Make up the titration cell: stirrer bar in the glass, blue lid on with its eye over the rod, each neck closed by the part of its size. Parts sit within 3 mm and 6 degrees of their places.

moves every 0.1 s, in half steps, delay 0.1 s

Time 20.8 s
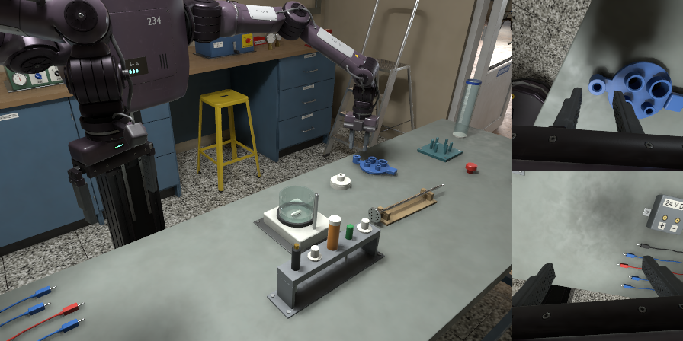C529 R447588382500600500440500420110e376500374 L595647556500600500587500451038e531536560

L496536500
L494544500
L494540500500498500462
L496522500
L496506500
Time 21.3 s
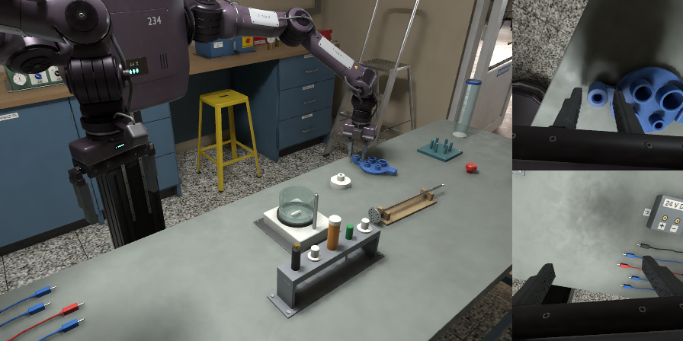C529 R447588382500600500440500420110e376500374 L595657556499600500587500451038e533542556

hold
hold
L498498500
hold
hold
hold
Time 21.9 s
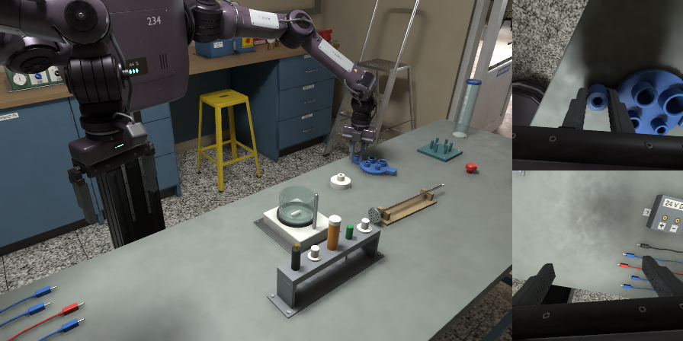C529 R447588382500600500440500420110e376500374 L595658556500600500588500452025e533542555

hold
L498478500
L496456498500506500500
L489438483500528500500
L481428467500552498500
L472432449500564498500
